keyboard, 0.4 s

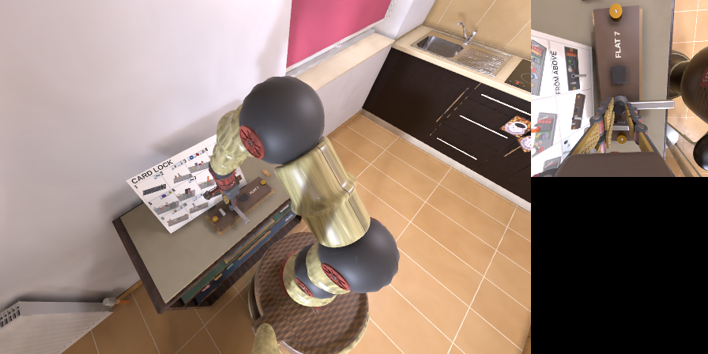R -150 799 384, -4 100 3, 67 5 -75, 22. Base. Camera 906, 0 84 54, 100 0 0

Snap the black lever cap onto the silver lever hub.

> f1 x9
